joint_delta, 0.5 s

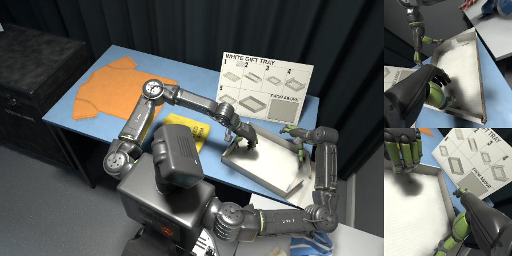R joints 76 60 -54 84 98 -82 -20, 521 -318 874, -9 4 -100, 71 70 -3, 96, tips 15 -36 106, 21 130 107, 4 131 108, -13 131 105, -31 125 83. L joints 108 10 -94 96 -87 53 -156, 416 -139 886, 1 1 -100, -41 91 0, 34, tips 14 -22 124, 21 -71 125, 4 -71 125, -12 -72 121, -28 -74 110. Torso joints 231. Base. Camera -324 -269 1892, 56 29 -78, 48 -88 1

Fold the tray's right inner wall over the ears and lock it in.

R499568502385489539505500t500500500i500500499m500499500r500500500l500500500 L493429499405497503499499t500500500i501500500m500500500r500500500l500500500 B500500500
